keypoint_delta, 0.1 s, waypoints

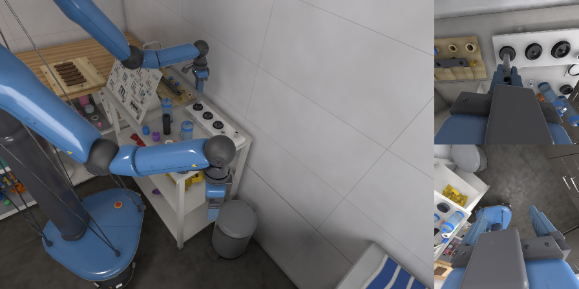R 54 661 400, 0 100 0, 4 0 -100, 94. L -13 773 1143, 2 100 2, 41 1 -91, 17. Base. Camera 931, 8 72 69, 99 -11 0

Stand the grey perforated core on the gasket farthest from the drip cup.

R500500500 L500502499496500509504500491 B500500500
